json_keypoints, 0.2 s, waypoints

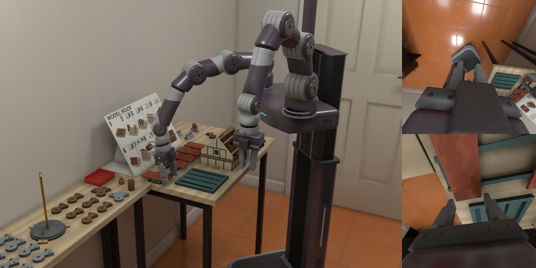R 506 -87 29, -15 14 -98, -70 -71 0, 66. L 332 346 259, -3 -2 -100, 68 -73 -1, 28. Base. Camera 916 1660 948, -28 -88 -37, -95 30 0
{"right": {"points": [523.7, -103.8, 146.7, 536.0, -56.3, 29.1, 475.7, -117.3, 29.5]}, "left": {"points": [335.1, 348.1, 378.5, 348.1, 328.2, 258.4, 314.9, 363.6, 258.8]}, "base": [0.0, 0.0, 0.000]}

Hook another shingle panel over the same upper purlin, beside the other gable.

{"right": {"points": [523.1, -103.8, 142.9, 535.5, -56.1, 25.4, 475.5, -117.5, 25.5]}, "left": {"points": [334.9, 347.7, 378.5, 347.9, 328.1, 258.4, 315.0, 363.6, 258.8]}}
